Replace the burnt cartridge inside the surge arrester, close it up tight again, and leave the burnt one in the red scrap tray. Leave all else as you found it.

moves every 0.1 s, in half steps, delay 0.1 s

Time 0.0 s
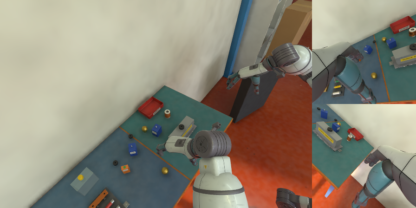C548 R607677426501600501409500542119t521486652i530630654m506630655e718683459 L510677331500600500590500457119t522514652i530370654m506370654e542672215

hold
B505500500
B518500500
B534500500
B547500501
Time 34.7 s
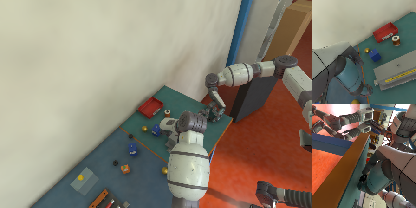C548 R568728416442542430577500436014t522534653i523581655m509556579e686683472 L504694365500600499582500443048t522489653i522396655m508446593e513680243

R503504502
R502504504
hold
hold
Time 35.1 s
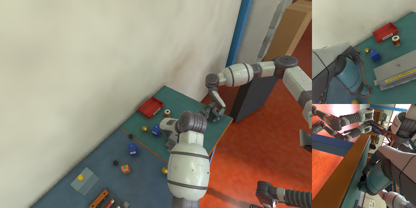C548 R569728416442542430577500436014t522534653i523581655m509556579e686683472 L504694365500600499582500443048t522489653i522396655m508446593e513680243

Rt501507499i501492498
Rt501508499i501491498
Rt501507499i501493499
Rt500502500i500498500
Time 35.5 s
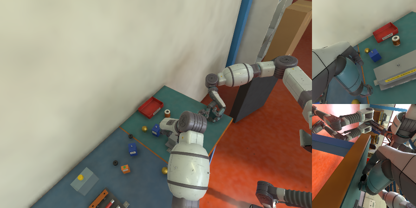C548 R569728416442542430577500436013t521535653i523581655m509556579e686683472 L504694365500600499582500443048t522489653i522396655m508446593e513680243

R500500500t500499500i500501500
hold
Rt501498500i500501500
Ri500501500
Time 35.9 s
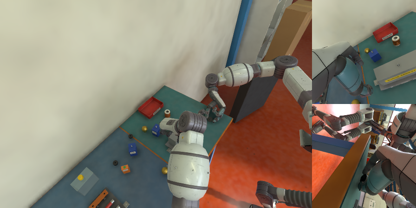C548 R569728416442542430577500436016t521533653i523582655m509556579e686683472 L504694365500600499582500443048t522489653i522396655m508446593e513680243

Rt501496500i500503500
Rt500492499i499509499m500499503
Rt500487499i498514499m500500507
Rt500487500i498514499m500500507
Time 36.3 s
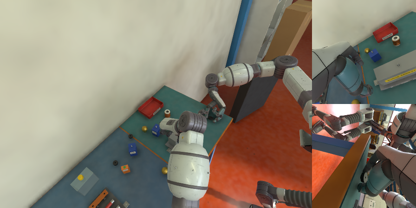C548 R569728416442542430577500436027t521525653i522590654m509555583e686683472 L504694365500600499582500443048t522489653i522396655m508446593e513680243

Rt500494500i499505500m500500507
Rt500500501i500499501m500499506
Rm500499505
Ri500498500
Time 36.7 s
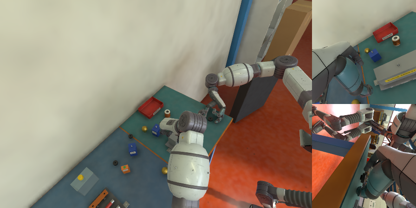C548 R569728416442542430577500436035t521520653i521595655m509555591e686683472 L504694365500600499582500443048t522489653i522396655m508446593e513680243

Rm500500502
hold
R500498500
hold
R500496500
R500490500t500501500
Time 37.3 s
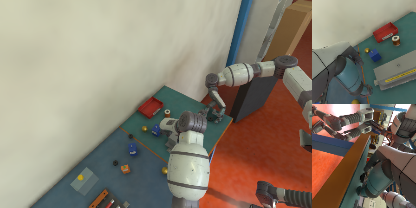C548 R569728416442542430577500436034t521521653i521594654m509554593e686683472 L504694365500600499582500443048t522489653i522396655m508446593e513680243

R500480500
R500468500
R500462500
R500460500
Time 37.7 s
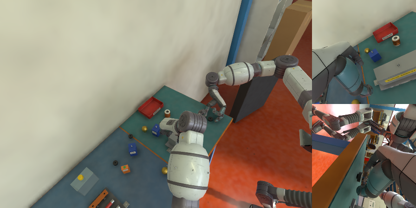C548 R569723416442542430577500436033t521521653i521594654m509554593e687682472 L504694366500600499582500443048t522489653i522396655m508446593e513680243

R500466500
R500480500
hold
hold
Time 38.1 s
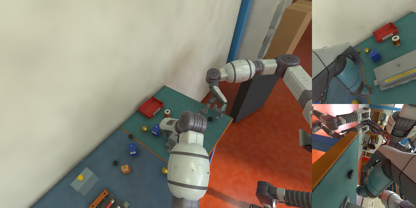C548 R569717416442542430577500436033t521521653i521594654m509554593e687681472 L504694365500600499582500443048t522489653i522396655m508446593e513680243

hold
Rt500499500i500502501m500500501
Rt500492501i501511502m499501512
Rt500480501i504521501m498516540
Rt500471499i508526499m499551556
Rt500473497i509523497m500565546
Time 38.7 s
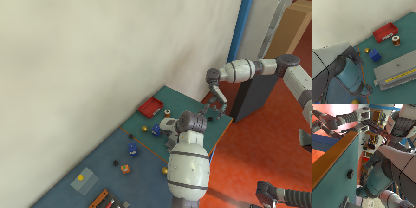C548 R569717416442542430577500436057t521508655i524611656m507560621e687681472 L504694365500600499582500443048t522489653i522396655m508446593e513680243

Ri508513498m502558520
Ri505507499m502531503
Rm501514500
Rm501505500
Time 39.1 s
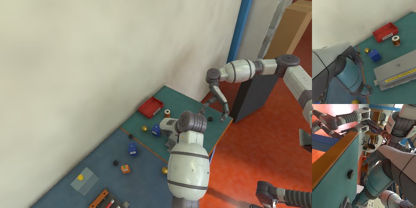C548 R569717416442542430577500436119t521486652i533630654m509627655e687681472 L504694365500600499582500443048t522489653i522396655m508446593e513680243

hold
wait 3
R500494500t500509502i500494501m500497500
R500488500502500501500t500512502i500491501m500493500
R500480500512492507500t500514501i500489500m500490499
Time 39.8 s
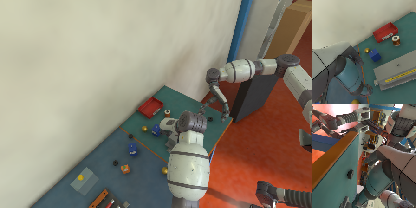C548 R569717416442542430577500436117t521490653i534626655m509629655e687681472 L504694366500600499582500443048t522489653i522396655m508446593e513680243

R497474500526480515500t500512500i500490500m500489500e480478503
R496468499542466525500t500510500i500490500m500490500
R494466498552454530500t500510500i500490500m500490500
R494470498557446534500t500510500i500490500m500489500
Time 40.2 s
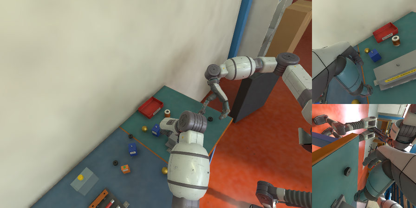C548 R569712416448550431585523453088t521506653i534612655m509615654e681676472 L504694366500600499582500443048t522489653i522396655m508446593e513680243

R494474498560440536500t500511500i500489500m500489500
R495482496559436538500t500510500i500489500m500489500e453470499
R494486495558432537500t500509500i500489500m500489500e458470498
R494492495556428536500t500508500i500495500m500489500e468472498
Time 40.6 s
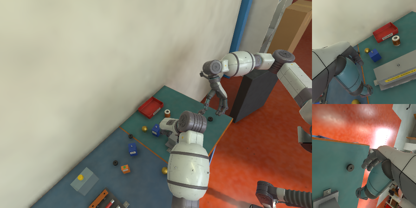C548 R569708416462566435583555508061t521518653i533598655m509602654e672670472 L504694365500600499582500443048t522489653i522396655m508446593e513680243

R494494495553426536500t500501500i500495500m500495500
R495496494549422535500t500502500i500496500m500495500
R496496495547420534500t500499500i500499500m500499500
R496496495545418530500t501505499i500498499m500497499e507490500
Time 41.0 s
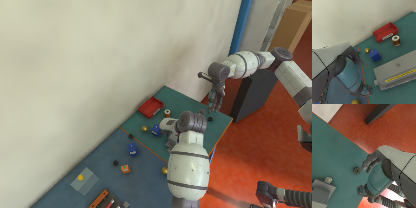C548 R568707416477580445547559566050t521523653i533592655m509593654e669667472 L504694365500600499582500443048t522489653i522396655m508446593e513680243

R498498493544416529500t500502500i500499500m500499500
R496498492539414528500t500503500i500498500m500498500
R498502493538412527500t500507499i500496500m500496500
R498508493536410522500t500499500i500501500m500500501
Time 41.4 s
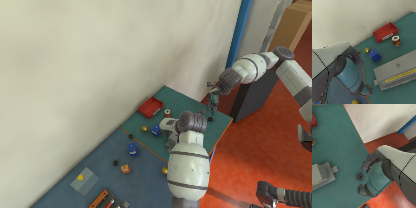C548 R567707415488591461487537592045t521526653i533590654m509591654e674667472 L504694365500600499582500443048t522489653i522396655m508446593e513680243

R498518493534408518500t500498500i500501500m500501500e557512501
R499526492533406516500e561512499
R500532493530406513500m500501500e565520497
R500530493527408511500e559516495
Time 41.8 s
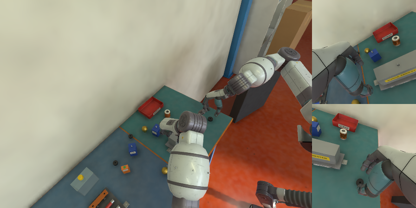C548 R567711415498598481428512568045t521525653i533591654m509591654e684670472 L504694365500600499582500443048t522489653i522396655m508446593e513680243

R499528494524414508500
R501522496521426506500
R500514497516442502500
R500508497509466502500
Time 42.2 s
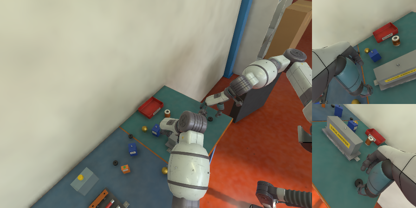C548 R567716415500600498402501519046t521525653i533591654m509591655e691672471 L504694366500600499582500443048t522489653i522396655m508446593e513680243

R500504497502486501500
hold
hold
hold
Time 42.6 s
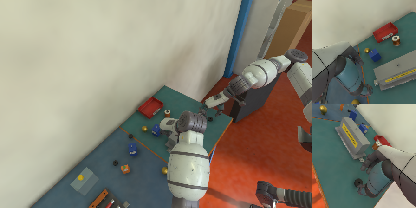C548 R567716414500600500400500508046t521525653i533591654m509591655e692673471 L504694365500600499582500443048t522489653i522396655m508446593e513680243

R505516504t500503500i500497500m500496500
R511532506i500499500m500498500
R511542506t500507499i500497500m500497499
R506540505t500501500i500499500m500499500
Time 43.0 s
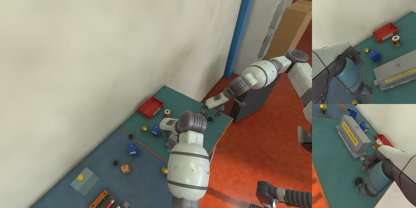C548 R569721415500600500400500509041t522528653i533589654m509589655e695674471 L504694365500600499582500443048t522489653i522396655m508446593e513680243

R503534502t500503500i500498500m500497500
R501528498t500498500i500499500m500500501
R500516497t500498500
R500506500m500501500
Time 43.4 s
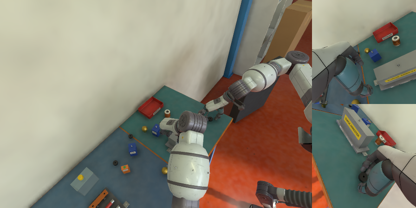C548 R569727415500600500400500509037t521530653i533587654m509587654e695675471 L504694365500600499582500443048t522489653i522396655m508446593e513680243

Rt500498501i500501500
hold
Rt500499501i500499500m500499500
R500502500t500503500i500495500m500495500
R500498500t500504500i500492500m500491500
Rt500504500i500496500m500495500
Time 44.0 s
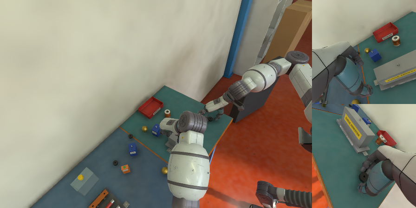C548 R569727415500600500400500509034t521530653i533585654m509584654e695675471 L504694365500600499582500443048t522489653i522396655m508446593e513680243

Rt500504500i500496500m500495500
Rt500504500i500496500m500497500
Rt499500500
Rt501517496i499493498m499492497
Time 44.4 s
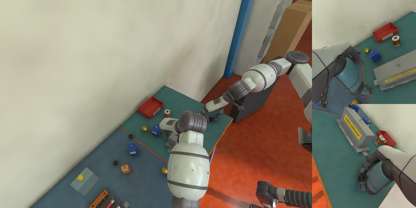C548 R569727415500600500400500509025t522534653i534580655m509579655e695675471 L504694365500600499582500443048t522489653i522396655m508446593e513680243

Rt504535487i498485495m499484493
Rt506546480i497480492m499480490
R500498500t505540482i497480492m499482490
R500488500t504539484i497478492m499480491
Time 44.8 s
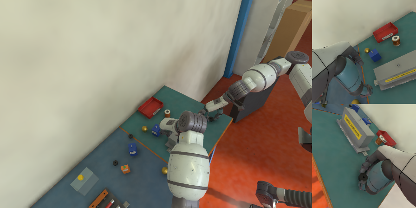C548 R569727415500600500400500509020t522538652i534580654m509577654e695675471 L504694365500600499582500443048t522489653i522396655m508446593e513680243

R500476500t504536486i497479493m499482492
R500462500t503533487i497481493m499483493
R500452500t503529490i497485495m498486494
R500452500t502524492i498487496m499488495
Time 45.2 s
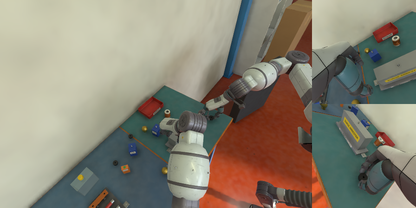C548 R569721415500600500400500509020t522537653i534579654m509577654e695674471 L504694366500600499582500443048t522489653i522396655m508446593e513680243

R500460500t502521494i498489497m499490496e493484500
R500478500t501519495m500491497
Rt501519495
R500500500
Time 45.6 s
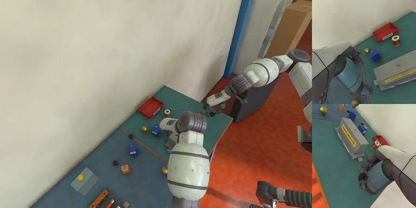C548 R569714415500600500400500509021t522537653i533579655m509577654e695672471 L504694365500600499582500443048t522489653i522396655m508446593e513680243

hold
Rt501518494i499490497 L500500503
Rt501518495m499492497 L511502516500502500500
L524506534500504500500
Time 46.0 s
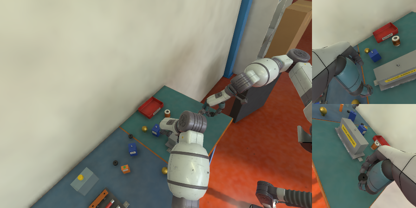C548 R569714415500600500400500509022t522536653i534579654m509577654e695672471 L505694367500600499582500443048t522489653i522396655m508446593e513680244

Rt502521494i498489497m499490496 L539510558500506500500
Rt502523493i498488497 L550512576500508500500e496498568
L555514583500510500500e498498574
Ri498487496 L553514576501508498500e501502571
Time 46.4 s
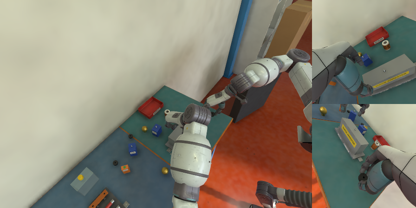C548 R569714415500600500400500509021t522537653i534579655m508577654e694672471 L514697381500600499579500438048t522489653i522396655m508446593e512680257

R500500500t502521493i498488496m500490496 L538518552501506498500
Rt501520494m500491496 L519522527502504501500
L505516509
hold
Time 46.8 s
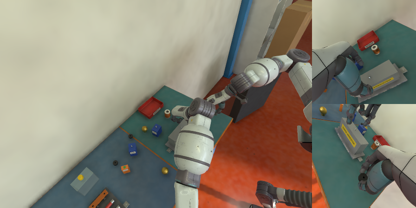C548 R569714415500600500400500509021t522537653i533579655m508577654e695672471 L519700388500600500577500436048t522489653i522396655m508446593e512682264

Rt502521493
hold
L500502500t500498500i500502500
Rt502524493i498487496m500490496 L500516500t500495500i500505500
Rt502526491i498486495m500489495 L500532500
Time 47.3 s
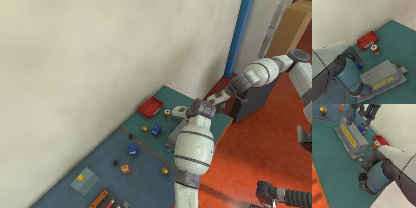C548 R569714415500600500400500509021t522537653i533579655m508577654e695672471 L519701388500600500577500436047t522488653i522397655m508446593e512683264

Rm500488495 L500544500t500495500i500505500
L500546497500502500500t500496500i500505500
Rt502527491 L500544497t500496500i500505500e501520488
Rt502528490i498485495 L500536497t500496500i500505500
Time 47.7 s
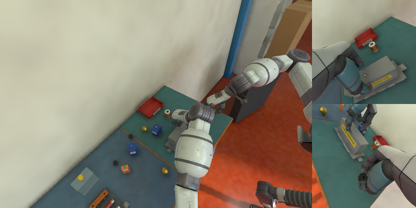C548 R569714415500600500400500509021t522537653i533579654m509577654e695672471 L519710388500600500576500435037t522483653i522403655m508446593e513688262

L500520500t500496500i500505500
Lt499496500i500505500
Lt500496500i501505500
Rt502527491 Lt500499500i500501500
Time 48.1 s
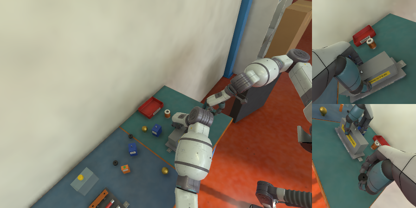C548 R569714415500600500400500509021t522537653i533579654m509577654e695672471 L519713388500600500576500435031t521478654i522409655m509446593e513689262

Lt501491499i501509499m500500498
Rt502526491i498486495 Lt501482497i502517497m500501496
Rt502525492i498486496m499489495 Lt502477495i503523494
Lm500500496
Lt502475495i504524494m500500496
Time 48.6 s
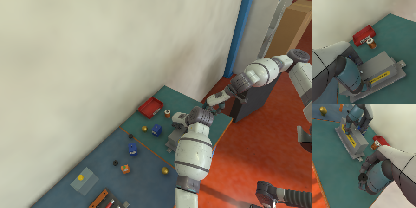C548 R569714415500600500400500509021t522537653i534579655m509577654e695672471 L519713388500600500576500435028t522477653i522411654m509446589e513690262

Rt502523493i498487496m500490496 Lm500500496
Rt501522493 L500496500m500500496
Ri498488496 L500482500
L500464500m500500496
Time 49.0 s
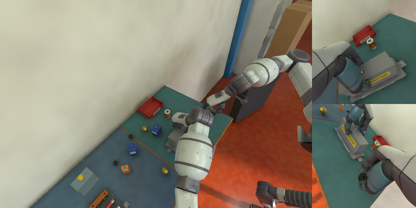C548 R569714415500600500400500509021t522537653i534579655m509577654e695672471 L519712388500600500576500435028t522477653i523411654m509446584e513689262

L500440500
L502422501m500499497e497454510
Rt502523493i498487496 L502410501e497446513
L505410496e499446512
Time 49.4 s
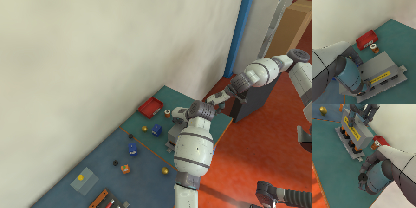C548 R569714415500600500400500509021t522537653i533579654m509577654e695672471 L519697388500600500576500435028t521477653i523411654m509445580e512681264

L528430476m500499498e498462499
L554452456e497476480
L574480441e497490468
L580502435e498502466
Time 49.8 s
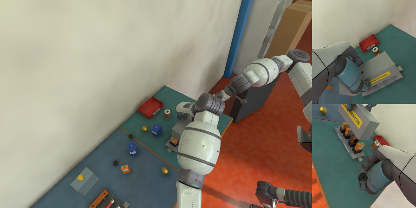C548 R569714415500600500400500509021t522536653i533579654m509577654e695672471 L529687380499600501576501435029t521477653i523411654m509444578e512675261

L568536444e498524466
L550568458e500538470
L528588476e501550473
L512592491e503552480
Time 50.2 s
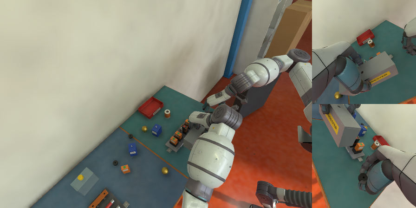C548 R569714415500600500400500509021t522536653i533579654m509577654e695672471 L540699371499600501576501435029t521477653i523411654m509444578e512682255

L503586500e504550485
L500574500e504544485
L501558498e504534488
L501538498e503522492
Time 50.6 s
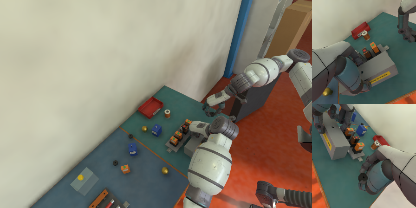C548 R569714415500600500400500509021t522536653i533579654m509577654e695672471 L540714371500600500576500435029t521477653i523411654m509444578e513691252

L500518500e501510496
hold
hold
hold
Lt502487498i501512498
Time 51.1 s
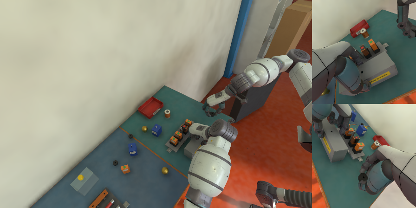C548 R569714415500600500400500509021t522536653i533579654m509577654e695672471 L540716371500600500576500435029t521477653i523410655m509444578e513692252

Lt499500500i500501500
Lt500501500i500499500
L500500500
Lt500501500i500499500
L500496500
L500480500t500504500i500495500m500500501
L500458503t500507500i499491500m500501507
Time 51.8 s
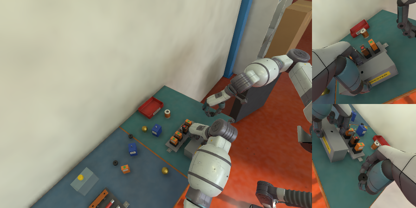C548 R569714415500600500400500509021t522536653i533579654m509577654e695672471 L540715371500600500576500435034t521480653i522407655m509444578e513691252

L495430509t500505500i499493500m500502509
L487420520m500502509e495450526
L466442547m500500507e496460538
L447476572m500499505e500480553
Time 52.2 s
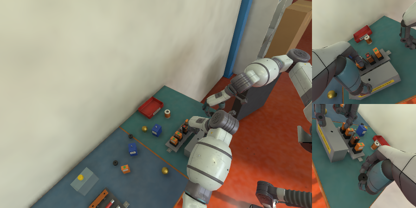C548 R569714415500600500400500509021t522536653i533579654m509577654e695672471 L537701375500600500576500435041t521485653i521400655m509447589e512683258

L438498584500498500500m500499504e502494560
L440502580t500499500e502496552
L458506561
L475510536
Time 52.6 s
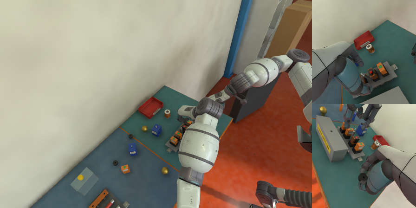C548 R569714416500600500400500509021t522536653i533579654m509577654e694672471 L526701391501600499577499436041t521484653i521400655m509446593e513682269

L489510514
hold
hold
L500500500
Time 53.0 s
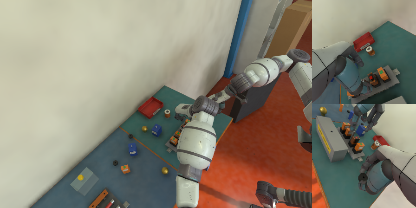C548 R569714415500600500400500509021t522536653i533579654m509577654e695672471 L524702393500600500577500436041t521484653i521400655m509446593e513682270

L500504500t500499500i500502500
L500518500t500495500i500505500
L500536500
L500550500t500495500i500505500
L500554500500502500500t500496500i500505500
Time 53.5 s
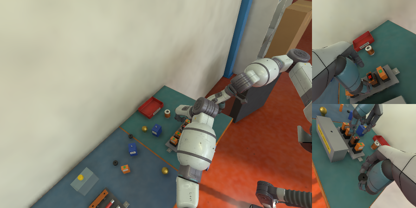C548 R569714415500600500400500509021t522536653i533579654m509577654e695672471 L524707393500600500577500436035t521480653i522404655m509446593e513686269

L502548501t500496500i500505500e502522491
L500538500t500496500i500505500
L500522500t500496500i500505500
Lt500496500i500505500
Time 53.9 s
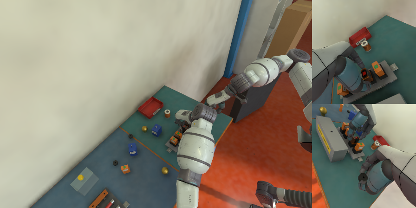C548 R569714415500600500400500509021t522536653i533579654m509577654e695672471 L524716393500600500576500435027t521476653i522410655m509446593e513691268

Lt500495500i500505500
Lt500495500i501505500
Lt500495500i501505500
Lt500495500i500501500
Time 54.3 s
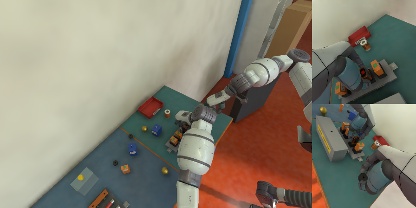C548 R569714415500600500400500509021t522536653i533579654m509577654e695672471 L524717393500600500576500435019t521470654i523415655m509446593e513691268

Lt500499500i500502500
Lt502481495i503520495m500500498
Lt504463487i507537486m500501496
Lt506451478i510549476
Lm500500496
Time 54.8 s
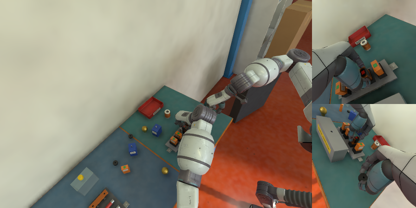C548 R569714415500600500400500509021t522536653i533579654m509577654e695672471 L524717393500600500576500435015t522467653i527418655m509446590e513691267

Lt505451478i506549475m500500496
Lm500500496
Lm500500496
L500496500
